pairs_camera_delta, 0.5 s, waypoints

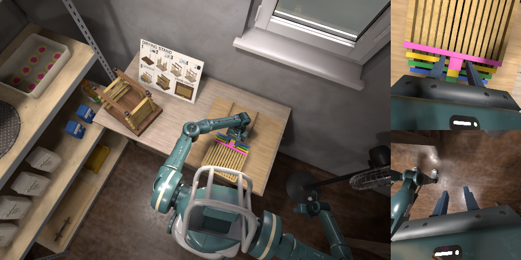R 594 464 1293, -11 39 91, 99 13 6, 36. L 218 82 1353, -19 67 72, -89 -43 16, 49. Base. Camera 1850, 0 -36 -93

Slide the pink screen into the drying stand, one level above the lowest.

R: position x=+0 y=+0 z=+0 | L: grip=-49 | base forward=+0 left=+0 turn_left=+0.0
